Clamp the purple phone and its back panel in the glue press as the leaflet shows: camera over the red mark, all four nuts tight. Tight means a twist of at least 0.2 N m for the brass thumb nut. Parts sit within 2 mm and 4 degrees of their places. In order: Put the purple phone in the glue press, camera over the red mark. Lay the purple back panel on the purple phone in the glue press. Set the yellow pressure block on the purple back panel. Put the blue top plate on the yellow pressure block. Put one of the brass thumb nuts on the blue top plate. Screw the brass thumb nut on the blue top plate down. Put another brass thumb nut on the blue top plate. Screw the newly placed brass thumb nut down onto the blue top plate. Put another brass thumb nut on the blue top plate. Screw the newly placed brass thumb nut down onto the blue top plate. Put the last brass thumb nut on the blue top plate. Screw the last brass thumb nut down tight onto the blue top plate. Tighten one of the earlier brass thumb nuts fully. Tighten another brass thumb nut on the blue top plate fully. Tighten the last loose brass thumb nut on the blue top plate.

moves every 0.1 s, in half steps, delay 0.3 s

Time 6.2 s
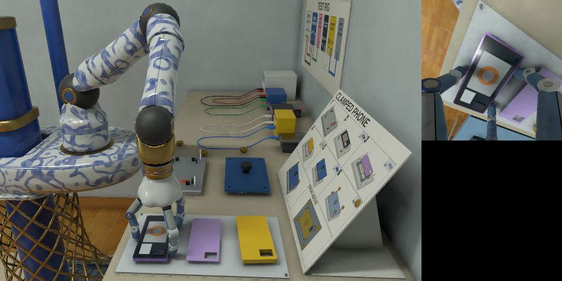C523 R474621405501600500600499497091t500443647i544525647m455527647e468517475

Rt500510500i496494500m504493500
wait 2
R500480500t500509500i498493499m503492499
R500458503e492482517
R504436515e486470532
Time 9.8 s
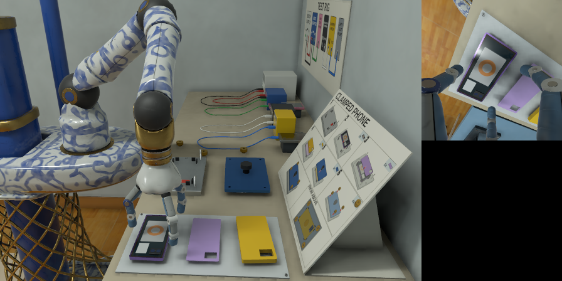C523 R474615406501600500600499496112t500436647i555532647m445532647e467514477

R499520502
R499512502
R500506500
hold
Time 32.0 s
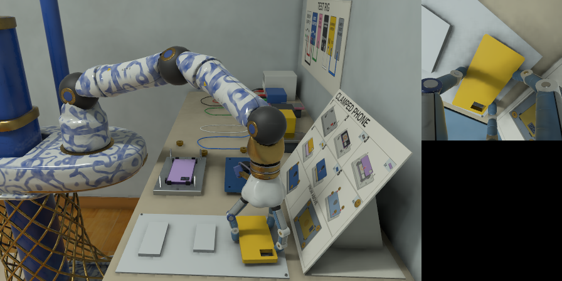C523 R528619405501600500600499504086t500443646i541525647m458526647e478541468

R465444559
R454472581500502503500
R447490593500504503500e486438598
R446496594e479444594
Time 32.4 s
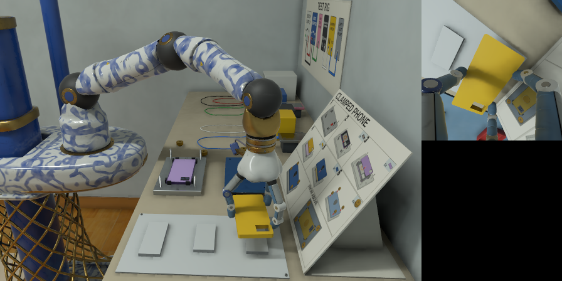C523 R524606412502600500600498503086t500443646i541525646m458525646e477530478

R446498594500502503500e470448585
R447498593i498494500m502495500e465452579
R447498593502502504500e459456574
R446498594e454456571
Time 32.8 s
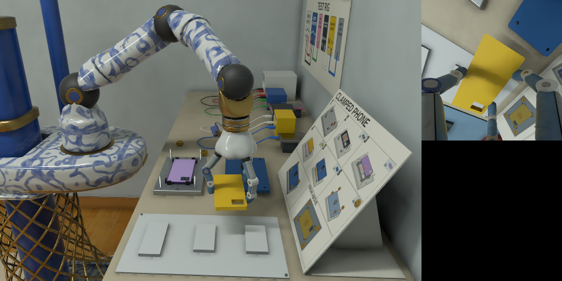C523 R512604432502600500600498501086t500443646i541525646m458525646e471516498

R446498594500502503500e446458567
R447498593502504501500e442462564
R447500593
R448500591500502503500
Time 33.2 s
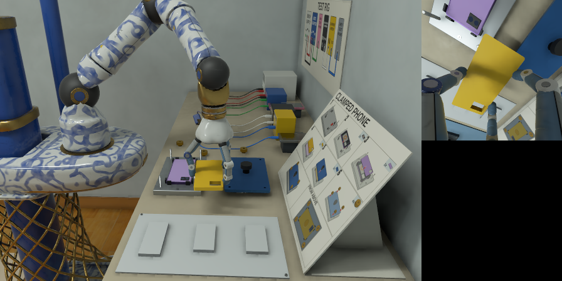C523 R500604452502600500600498500086t500443646i541525647m458525646e460506514

R449508587500502503500m501494500
R454520578e453486542
R469536554
R483544529500502503500
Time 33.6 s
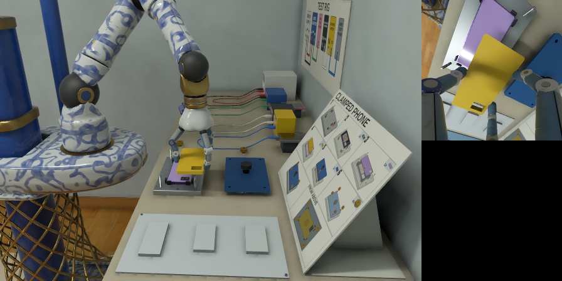C523 R488605472502600500600498498086t500443646i541525647m458525646e445498525

R492536511
R496520505
R499510502
R500504500
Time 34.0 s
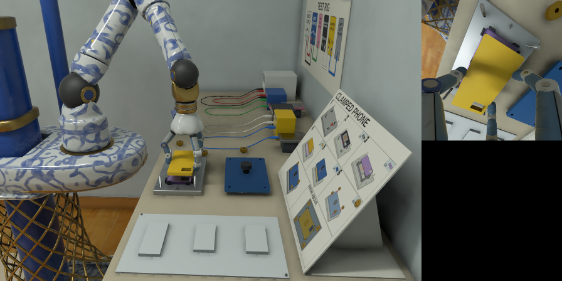C523 R483614480501600500600499497087t500443646i541524647m458525647e445499529

hold
hold
hold
hold
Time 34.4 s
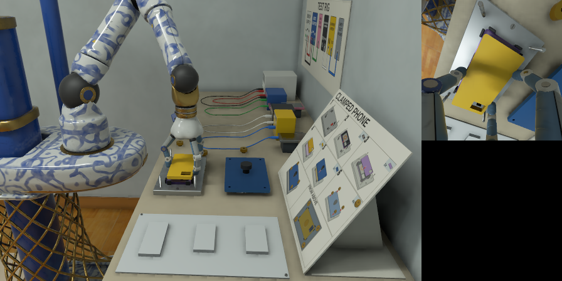C523 R483615480501600501600499497087t500443646i541524647m458525647e446499529

hold
R495502506501500498500
R493502512
R496502509
R499504502
R498506499500502500500
R500508500
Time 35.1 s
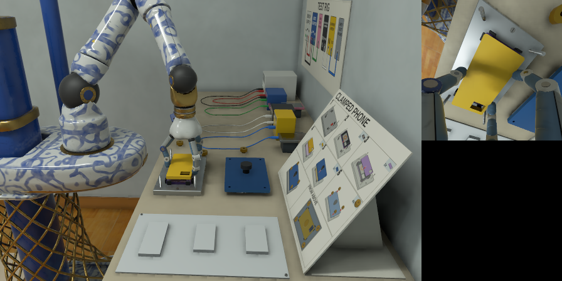C523 R482615482502600501600498497087t500443646i541524647m458525647e444499529

R500508500
R500506500
R500504500
R500504500t500506500i498496500m501496500
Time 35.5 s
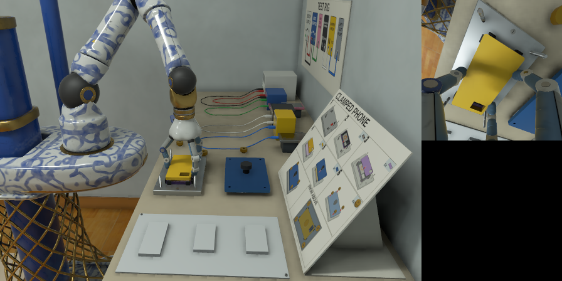C523 R482617482502600501600498496087t500443646i541524647m458525647e446499528

Rt500502500i499499500m500499500
Rt500499500i501500500m499500500
Rt500499500i501500500m499501500
Rt500498500i502501500m498501500
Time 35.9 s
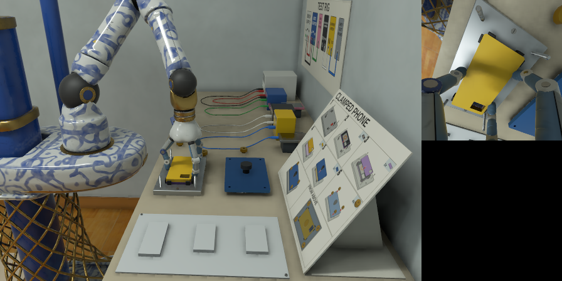C523 R482618482502600501600498496088t500442646i541525647m458525647e446500528

Rt500498500i503501500m497501500
Rt500495500i508503500m492503500
Rt500497500i509504500m493503500
Rt500501500i507503500
Rt500504500
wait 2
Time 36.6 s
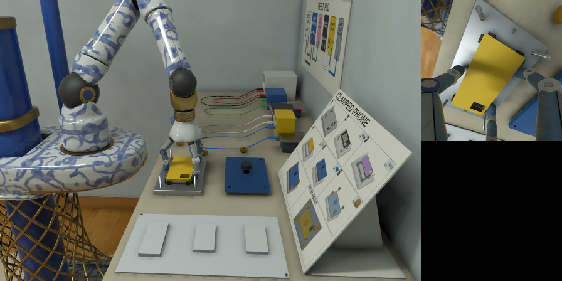C523 R482618482502600501600498496102t500437646i549529647m451529647e446500528

hold
R500482500t500507500i495497500m505497500
R503462500t500512500i491494500m510494500
R516444499t500500501i490494500m510494500e470488513
R537434498t500495500i490494500m510494500e481496515
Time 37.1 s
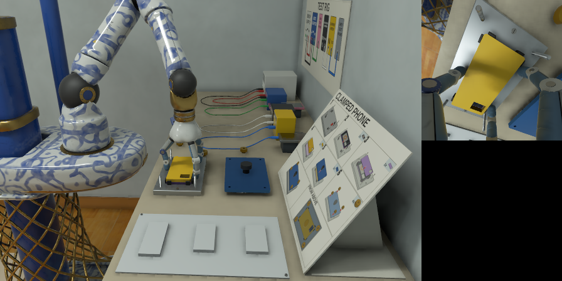C523 R482618482502600501600498496101t500441646i551529647m450529647e445499528

R570450493i490494500m510494500e518516509
R601476489i489494500m510494500e559536502
R615492487i489494500m510494500e575548494
R611498489t500507500i497498499m503498499e572552487
